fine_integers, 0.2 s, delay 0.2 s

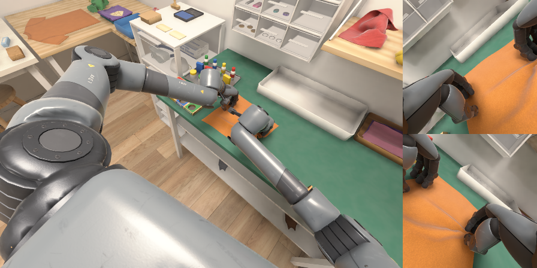R 581 58 14, 2 0 -100, 96 -28 1, 7, tips 18 39 120, 25 60 122, 6 65 123, -14 64 121. L 651 221 16, 2 -1 -100, -95 32 -2, 25, tips 17 -27 123, 25 -69 125, 6 -69 125, -15 -71 121. Base. Camera 109 36 610, 48 29 -83, 52 -85 0
58125,5777,1375,25088,18768,209,716,1789,3852,12023,2471,5959,12216,560,6477,12252,-1410,6412,12147,65055,22111,1603,-18260,25465,-289,2542,1741,-2670,12272,2548,-6850,12466,560,-6875,12457,-1469,-7056,12100,0,0,0

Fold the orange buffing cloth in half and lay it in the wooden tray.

58178,5831,881,25161,18770,111,3640,1686,1819,12453,2603,7342,12551,560,7100,12485,-1506,6968,12147,64991,22224,833,-18309,25515,-177,3586,1597,-1827,12429,2586,-7186,12501,560,-6969,12545,-1490,-6984,12087,0,0,1
